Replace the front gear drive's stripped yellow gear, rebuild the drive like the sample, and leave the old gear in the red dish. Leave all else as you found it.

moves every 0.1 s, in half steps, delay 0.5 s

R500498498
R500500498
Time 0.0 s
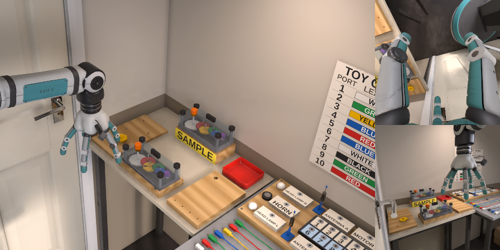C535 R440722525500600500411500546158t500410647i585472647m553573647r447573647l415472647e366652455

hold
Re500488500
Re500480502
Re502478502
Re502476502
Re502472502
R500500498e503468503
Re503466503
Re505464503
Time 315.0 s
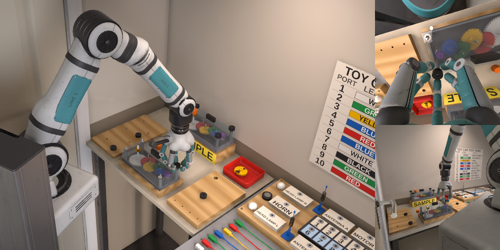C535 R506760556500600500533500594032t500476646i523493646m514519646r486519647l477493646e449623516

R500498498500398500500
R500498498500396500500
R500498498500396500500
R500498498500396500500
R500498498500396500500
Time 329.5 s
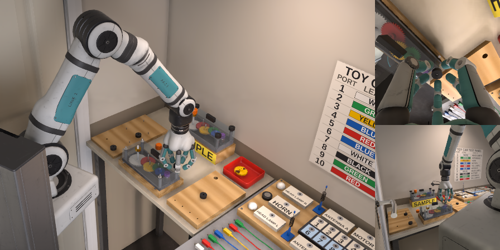C535 R506758556500600500558500419038t500473646i526491646m516522646r485522646l474492646e448622515

R535504464500410500500
R535508465500410500500
R535508465500408500500
R533512466500408500500
R531516466500410498500
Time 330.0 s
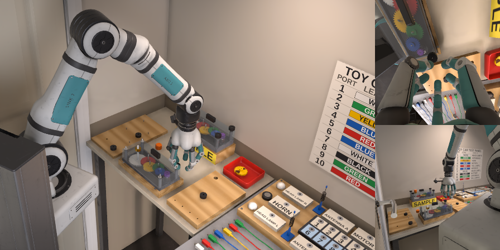C535 R514753549500600500595500468038t500473646i526491646m516522646r485522646l474492646e449622511

R530520469500408498500
R528526471500406500500
R525532476500414500500
R516538482500428500500
R508530488500450498500
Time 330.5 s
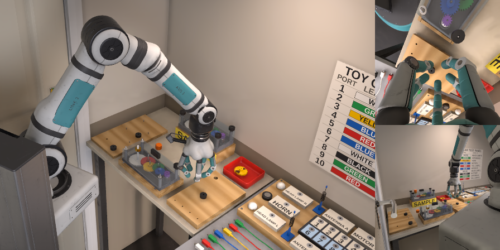C535 R523756541499600500590500544038t500473646i526491646m516522646r485522646l474492646e454624510

R503512493500478498500
hold
hold
hold
hold
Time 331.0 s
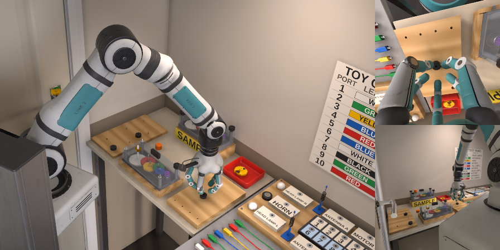C535 R530766535499600500530500595038t500473646i526491646m516522646r485522646l474492646e463630509

hold
R498514500
R498530500
R498534498
R498528498
R498514498
hold
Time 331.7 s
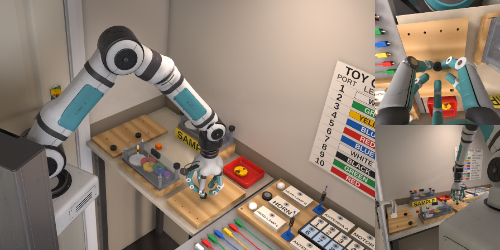C535 R530766535500600500528500596038t500473646i526491646m516522646r485522646l474492646e464630509

R498498498
hold
Rt500501500i499501500m499499500r500499500l501500500
Rt500504500i496502500m497496500r502496500l504501500
Rt500508500i492503500m495494500r504493500l507502500
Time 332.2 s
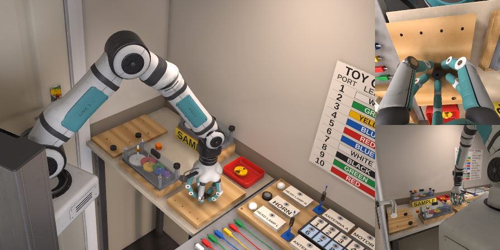C535 R530773535500600500528500596038t500473646i526491646m516522646r485522646l474492646e467633511

Rt500510500i490503500m494492500r506492500l510503500
Rt500502499i496501498m497497498r502496498l504501498
Rt500499500i499500500m500499500r500499500l501500500
Rt500499500m500500501l501500500
Rt500499501i501500501m501501501r500501501l502501501
Ri501500500l504501500
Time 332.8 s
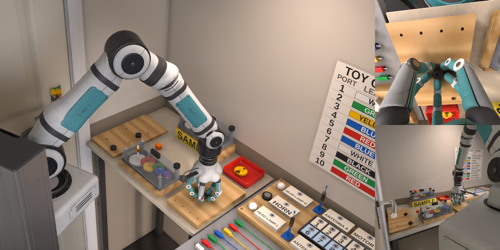C535 R530773535500600500528500596025t500480646i520494647m512517647r488517647l480493647e467634511

Rt500504498i494502497m496495496r504495497l505502497
Rt500508496i488504494m492490494r508490494l509503494
Rt500511495i484505492m490486492r510487492l513504492
Rm491488493l512504493
Rr508489493
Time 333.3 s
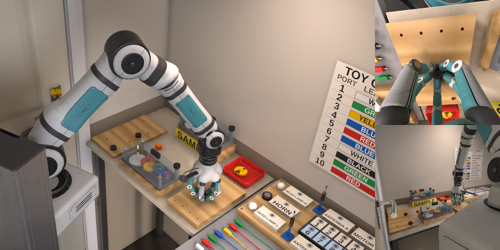C535 R530773535500600500528500596025t500479647i519494647m512516647r488517647l483494647e467634511

hold
hold
Ri487506492
hold
R498494498500498500500
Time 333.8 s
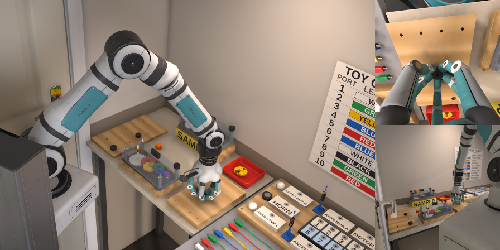C535 R530773535500600500528500596019t500482646i517494646m510514646r490514646l484495645e467634511

R496476499500492500500
R492458500502480500500
R478446503502446500500
R465442508500412500500m493488492
R451448511500396500500
R443458513500392500500
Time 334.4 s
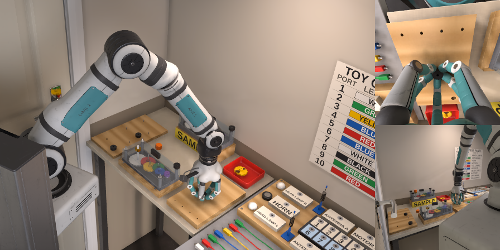C535 R529772535499600500527501596019t500482646i517494646m510514646r489514646l484495645e467633511

R438466514500392500500
R436470514500394500500
R434476515500394500500
R432482515500394500500
R432490515500394500500
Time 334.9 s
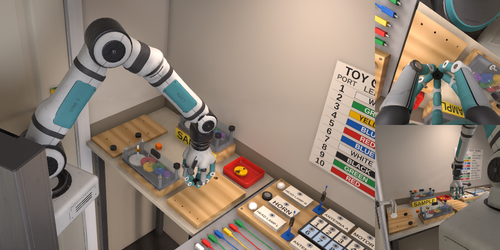C535 R519758537500600500449500586019t500482646i517494646m510514646r489514646l484495645e453623508

R434498515500398502500
R447510512498422502500
R462518506500452500500
R482514502500478500500
R494504499
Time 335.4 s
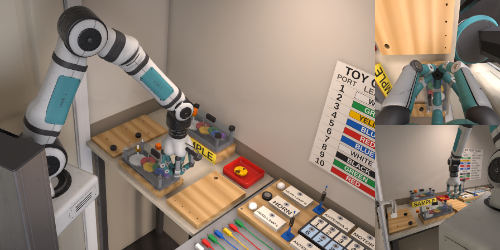C535 R501752542501600500400501502019t500482646i517494646m510514646r489514646l484495645e439616506

R500500498m493487492l511504494
hold
hold
R500502500
R500506500
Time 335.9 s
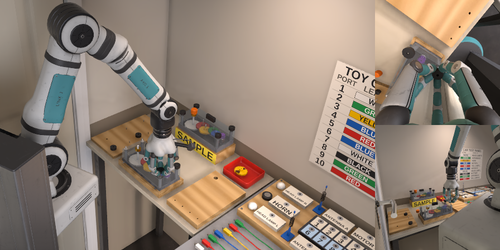C535 R492755544501600499408500461019t500482646i517494646m510514646r489514646l484495645e436616506

R500510498
R500512498
R500512498
R500512498502508500500
R500506498502544500500
R500502498500584500500
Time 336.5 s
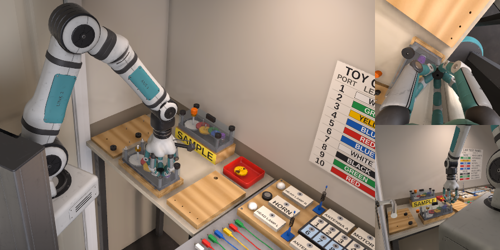C535 R492756544500600499408500461019t500482646i517494646m510514646r489514646l484495645e437616507

R500498498500602500500
R500498498500604500500
R500498498500604500500
R500498498500604500500
R500498498500604500500
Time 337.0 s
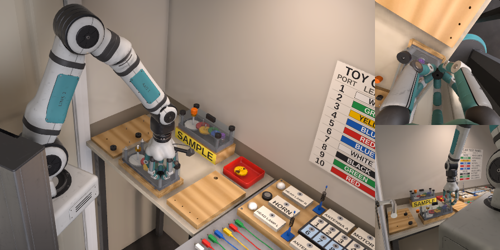C535 R492759544500600500401500484019t500482646i516494646m510514646r489514646l484495645e439617508

R500498498500606500500t499509495m492489492l511502494
R500498498500606500500
R500498500500604500500
R500498500502604500500
R500498498502606498500
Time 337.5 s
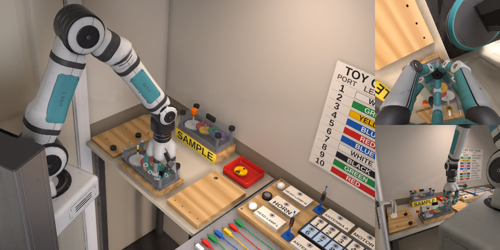C535 R492759544500600500426500567019t500482646i516493646m510514646r490514646l484495645e439617508

R500498498500606500500
R500498498500604500500
R500498498500604500500t499509495i488508492r508488492
R500498500500604500500
R500498500500604500500
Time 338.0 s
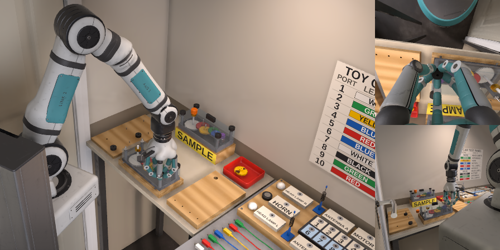C535 R492759544500600500527500596019t500482646i516493646m510514645r490514646l484495645e439617508

R500498498502606500500
R500498498502606498500
R500498498500604500500
R500498498500604500500
R500498498500606500500t499508495i487507493m492489493
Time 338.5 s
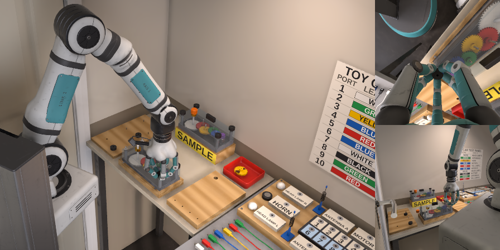C535 R492759543500600499592500539019t500482646i516494645m510514645r489514646l484495645e440617508

R500498498500604500500t499509495
R500498498500604500500t499509496l511502494
R500498498500606498500t499509496r509489492
R500498498500606498500t499509496
R500498498500604500500t499509495
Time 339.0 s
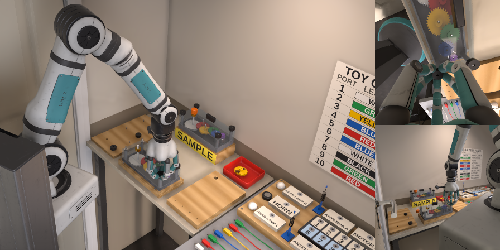C535 R492759544500600499576500435019t500482645i517494645m510514645r489514646l484495645e440617508

R500500498500604500500t499509495
R500500498500604500500t499509495l511503494
R500498498500576500500t499508495
R500498498500534500500t499508495
Rt499509495
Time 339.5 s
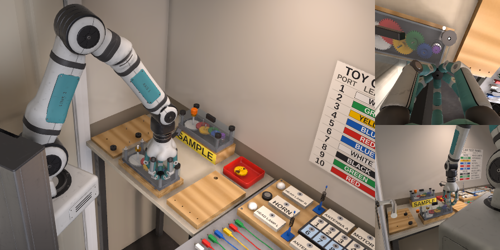C535 R492759544500600499496499400019t500482646i517494646m510514645r489514646l484494645e440617508

Rt499509496m492488493
Rt499508496i488506493m493489493
Rt499504498i494503497m497494497r504495497l505501498
R500498498500498500500t500500499i499500500m500500499r500500501l500500501
R500500498500494500500t500499500i501500500m500501500r500501500l499500500
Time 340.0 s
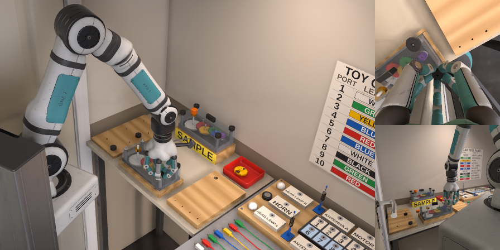C535 R492760544500600500429500430019t500482645i517494646m510514645r489514646l484495645e440617508

R500500498500492500500m500501500r500501500
R500500498500466500500t500499500i501500500m501500500r500501499l499500499
R500500498500426500500i501500499m501501499r499501499l499500499
R500498498500404500500t500497499i503499499m502502499r499502499l497499499
R500498498502398500500t500498500i502499500
R500498498502396500500t500499500
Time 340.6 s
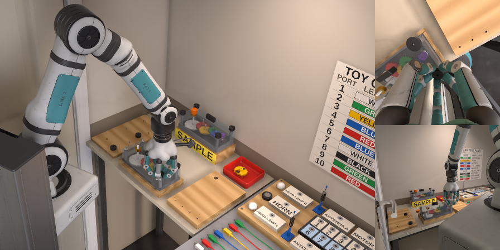C535 R492759544500600500431499427022t500480646i518494646m510516646r488515647l483494646e440617508

R502498498500396500500t500499501i502499501m502501501r499502501l498500501
R500500498500396500500t500499501m502501501r499502501l498500501
R500500498500396500500t500498501i502500500r499502501l498500501
R500498498500396500500i502500500m501501501
R500498500500396500500m501501501l499499501
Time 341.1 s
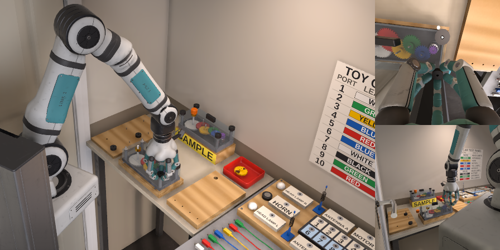C535 R492760543500600500501500400027t500478645i520493646m512518645r487517645l480493645e440617508

R500498498500396500500
R500500498500396502500
R500500498500398502500
R500498500500398500500
R500498500500396500500
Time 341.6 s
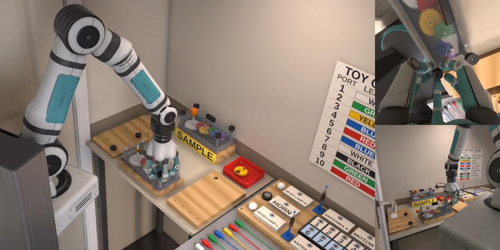C535 R492759543500600500584500446031t500476646i523493646m514519646r486519646l478493646e440617508

R500498498500396500500
R500498498500396500500
R500498498500396500500
R500500498500396500500
R500500498500396500500
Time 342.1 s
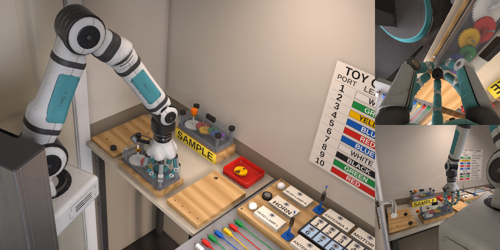C535 R492760544500600500586500550032t500476646i523493646m514519647r486519646l477492647e440617508

R500498498500396500500
R500498498500396500500
R500498498500396500500
R500500500500398500500
R500500500502398500500
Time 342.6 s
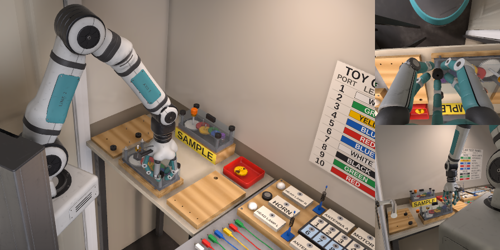C535 R492760543500600500505500600032t500476646i523493646m514519647r486519646l477492647e440617508

R500498498502396500500
R500498498500396500500
R498498498500396500500
R498498498500396500500
R500498498500410500500
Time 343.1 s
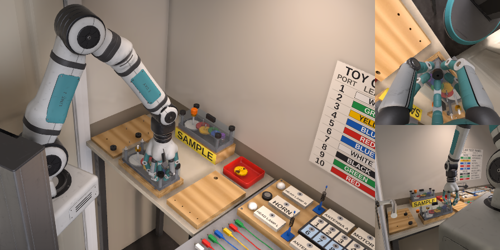C535 R492760544500600500425500566032t500476646i523493646m514519647r486519646l477492647e440617508

R500500498500450500500
R500500498500484500500
hold
hold
R500498498500504500500t500502500i498500500m498498500r501498500l502501500
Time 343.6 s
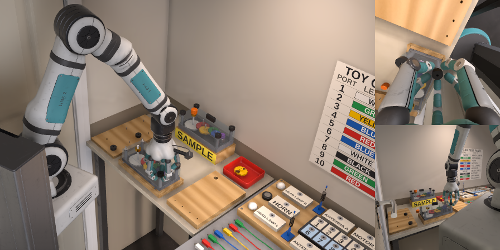C535 R492759543500600500403500475032t500476646i523493646m514519647r486519646l477492647e440617508

R500498498500506500500t500505500i496501500m497496500r503496500l505502500
R500498500502506500500m497496500
R500498500502508500500t500505500i496501500m497496500r503496500l505502500
R500500498500514500500t500504500i496501500m497496500r503497500l504502500
R500500498500522500500i496501500m500499500
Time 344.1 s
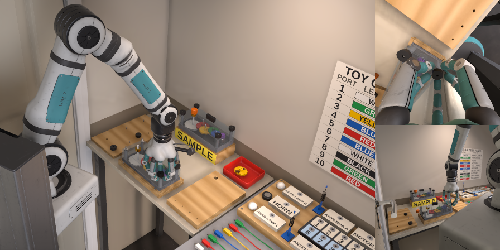C535 R492760543500600500408500461032t500476646i523493646m514519647r486519646l477492647e440617508

R500500498500552500500t500503498i496501498m496495497r503495497l506502497
R500500498500584500500t500507496i491503495m492490493r506490494l511503494
R500500498500598500500t500510494i487505492m489487490r508487491l515504491
R500498498500602500500
R500498498500602500500m489488491
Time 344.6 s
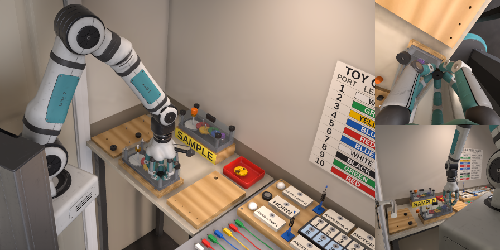C535 R492759544500600500404500473021t500482647i518494647m512515648r490515647l482495647e440617508

R500498498500600500500
R500498498500600500500
R500498498500602500500
R500498498500602500500
R500498498500600500500
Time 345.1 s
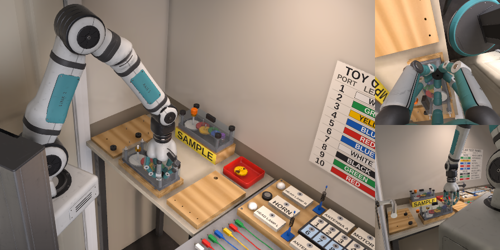C535 R492760544500600500414500551019t500483646i517495646m511514646r490514646l484494646e440617508

R500498498500600500500
R500498498500602500500
R500498498500602500500
R500498498500600500500
R500496498502600500500
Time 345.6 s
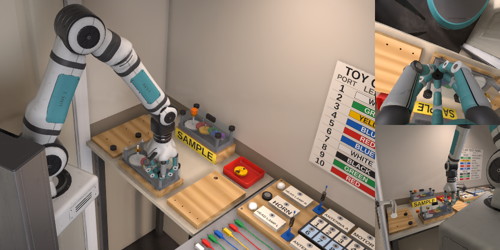C535 R492760544500600500492500600019t500483646i517495646m511514646r490514646l484494646e440617508

R500496498502602500500
R500498498500602500500i488503494m488489492l513505492
R500498498500600500500
R500496498500600500500
R500498498500602500500
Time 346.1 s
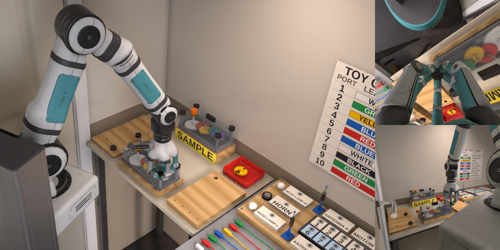C535 R492760543500600500583500555019t500483646i517495646m511514646r490514646l484494646e440617508

R500498498502602500500
R500496498502600500500
R500496498500600500500
R500498500500600500500
R500498498500600500500
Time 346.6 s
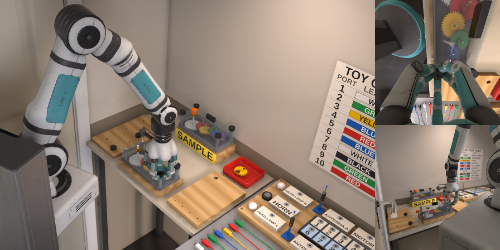C535 R492760543500600499593500462019t500483646i517494646m511514647r490514646l484494646e440617508

R500496498500602500500
R500496498500602500500
R500496498500600500500
R500498498500600500500
R500498498500592500500
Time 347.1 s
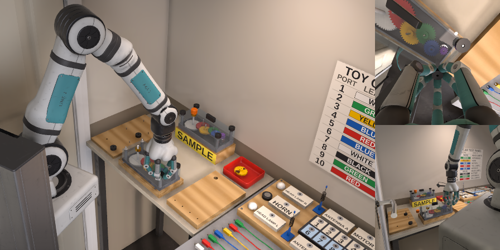C535 R492760544500600500532500405019t500483646i516494646m511514647r490514646l484494646e440617508

R500496498500554500500
hold
R500498498500502500500
Ri489504493r507488492l513506491
hold
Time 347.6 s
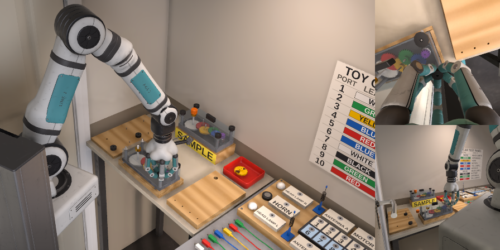C535 R492760544500600500434500425019t500483646i516494646m511514647r490514646l484494646e440617508

Rt500507496i492502495m492492494r505492495l510505494
R500496498500498500500t500502499i498500499m498498499r502498499l503501499
R500496498500496500500t500499500i500500501m501500500r501500500l500500501
R500496498500494500500i501500500m501500500r500501500
R500498498500482500500t500499500i501500500m500501500l500500499
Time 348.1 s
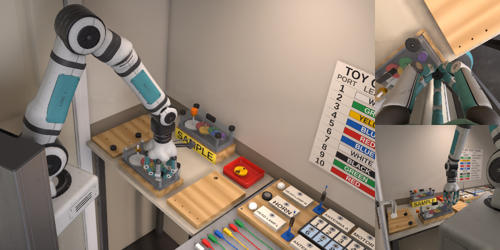C535 R492760544500600500429500430019t500483646i516495645m510514647r490514646l483494646e440617508

R500498498500446500500i501499499m500501499r500501499l499500499
R500498498500412500500t500497500i503498500m502503499r498503499l497499499
R500498498502398500500t500495500i505498500m503504500r497505500l495499500
R500498498502396500500r497505500
R500498498500396500500i502499500r498503500l497500500
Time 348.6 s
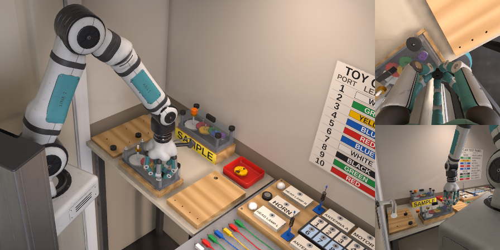C535 R492760544500600500432500426022t500481646i518494646m512516647r489515647l482493647e440617508

R500500498500396500500r500501500
R500500498500398500500i500500501
R500498498500398500500
R500498498500396500500
R500498500500396500500
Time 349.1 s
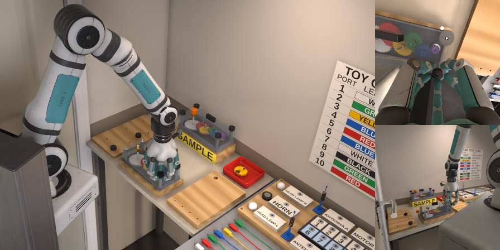C535 R492759543500600500511500401032t500476646i523492646m514519647r486520646l477492647e440617508

R500498500500396500500
R500498498500396500500
R500500498500396500500
R500500498500396500500
R500498498500396500500
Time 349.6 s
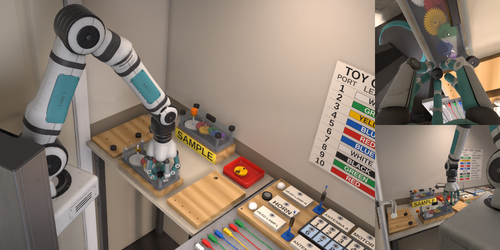C535 R492759543500600500593500464033t500476646i523492647m514520647r486520646l477492646e440617508

R500498498500396500500
R500498498500396500500
R500498498500398500500
R500498498500398500500
R498498498500396500500
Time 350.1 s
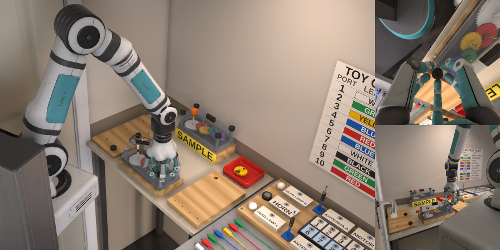C535 R492759543500600500581500559033t500476646i523492647m514520647r486520646l477492646e440617508

R498498500500396500500
R500500500500396500500
R500500498500396500500
R500498498500396500500
R500498498500396500500
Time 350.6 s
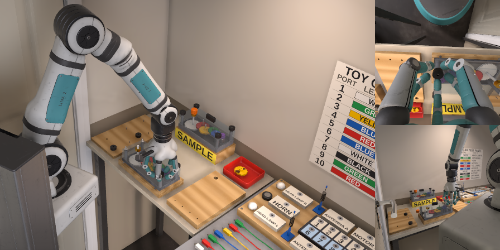C535 R492759543500600500505500600033t500476646i523492647m514520647r486520646l477492646e439617508

R500498498500396500500
R500498498500396500500
R500498498500396500500
R500498498500398500500
R500498500502428500500
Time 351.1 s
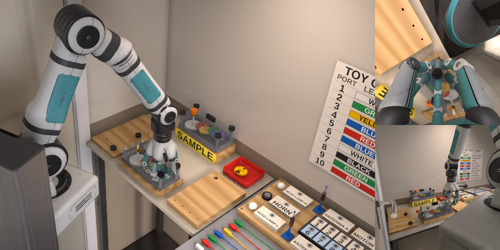C535 R492759544500600500419500558033t500476646i523492647m514520647r486520646l477492646e440617508

hold
R500500498500496500500
hold
Ri499501499m499499499r499500500
Rt500504500i495502499m497496499r501497500l503501500
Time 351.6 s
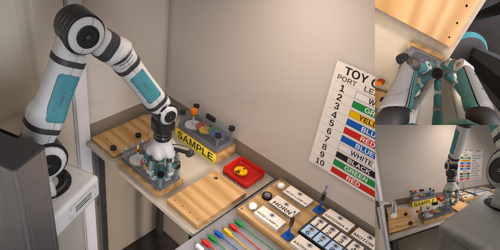C535 R492759544500600500407500463033t500476646i523492647m514520647r486520646l477492646e439617508

R500498498500502500500i495502500m497496500r502497500l504501500
R500500498500506500500t500505500r502497500
R500500498500508500500t500505500i495501500m498496500r503497500l504501500
R500500498500512500500t500504500m498497500r502497500l504502500
R500500498500518500500t500499500i499500499r502497500l504502500
R500500498500544500500t500502499i497502498m498498499r501498499l502501499
